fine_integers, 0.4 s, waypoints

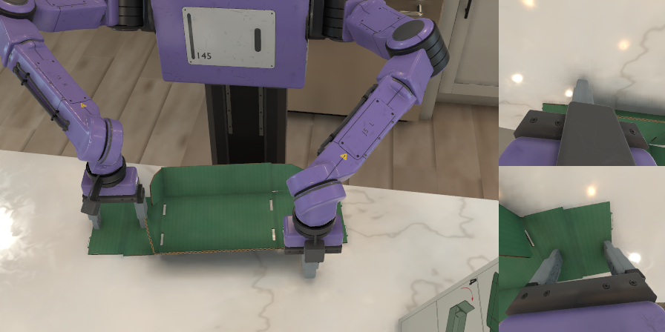R 521 -167 15, 1 0 -100, 13 -99 0, 80. L 604 205 21, 0 0 -100, 14 -99 0, 0. Base. Camera 1260 197 928, -70 -10 -71, -12 99 -2
52142,-16654,1478,-31340,-2072,-116,7961,60427,20472,2137,31297,2183,-31,0,0,0,0

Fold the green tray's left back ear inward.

52084,-16716,465,-31328,-2060,-26,7955,54852,19094,2001,31280,2466,-16,0,-3,0,-2
